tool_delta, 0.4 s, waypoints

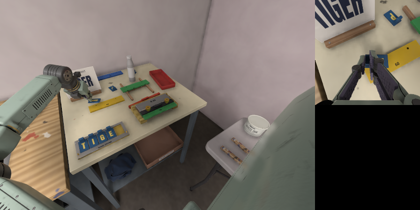R -393 449 578, -5 85 52, 100 0 10, 9. Camera 516, 0 66 75, 100 0 0

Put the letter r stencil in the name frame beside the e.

R446566448469494540491
